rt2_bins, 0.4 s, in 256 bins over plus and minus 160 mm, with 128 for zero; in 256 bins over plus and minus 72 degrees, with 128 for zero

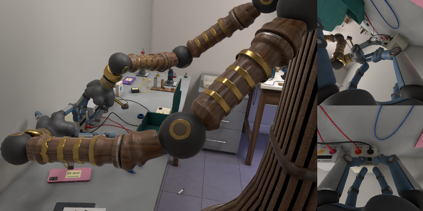R 768 62 925, 51 -2 -86, 63 69 36, 31, tips 0 -25 179, 25 0 179, -1 26 180, -28 2 181. L 729 233 985, -9 -97 -24, 12 23 -97, 17, tips 0 19 163, 146 0 157, 0 -18 163, -146 0 158. Base. Camera 328 1040 1465, 13 -90 -42, -98 -17 5

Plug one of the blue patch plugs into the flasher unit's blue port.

0 126 126 130 130 128 128 215 128 127 128 129 128 128 128 128 128 127 127 128 127 128 127 129 130 128 231 128 128 128 128 128 128 128 128 128 128 128 128 128 128 128
